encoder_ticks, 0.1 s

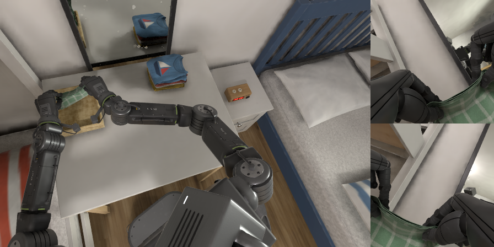R joints 54 20 -65 86 -22 -50 91, 694 -15 988, 72 25 -65, 69 -10 72, 0, tips 12 32 106, 20 41 105, 6 43 106, -8 36 47, -18 35 43. L joints 49 29 -53 83 2 -20 65, 705 75 985, 62 -44 -66, -69 10 -71, 0, tips 13 -29 106, 21 -39 105, 6 -38 105, -9 -36 47, -18 -35 43. Torso joints 723. Base. Camera 165 56 1748, 22 -35 -91, -61 -78 15
2661,2276,1304,3024,1794,1483,3086,0,12,32,106,20,41,105,6,43,106,-8,36,47,-18,35,43,2605,2382,1443,2992,2066,1823,2793,0,13,-29,106,21,-39,105,6,-38,105,-9,-36,47,-18,-35,43,723,0,0,2048

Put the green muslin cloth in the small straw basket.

2672,2221,1311,2954,1773,1449,3091,0,15,53,98,17,34,103,4,33,101,-8,36,47,-18,35,43,2702,2390,1337,2882,2170,1935,2778,0,14,-49,99,17,-32,101,4,-31,101,-9,-36,47,-18,-34,43,723,0,0,2048
